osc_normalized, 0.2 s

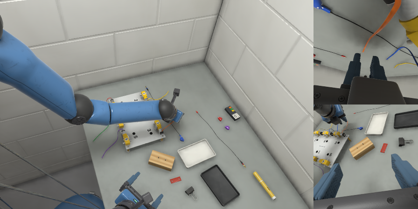R 375 -50 163, 67 50 -55, 47 -86 -20, 94. L 639 256 54, 50 33 -80, -55 84 0, 22. Base. Camera 238 -298 983, 29 54 -79, 92 -38 8

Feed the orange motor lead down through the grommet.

[0.000, 0.000, 0.000, 0.000, 0.000, 0.000, -1.00, -0.001, -0.002, -0.002, 0.010, 0.003, -0.005, 0.53, 0.000, 0.000, 0.000]
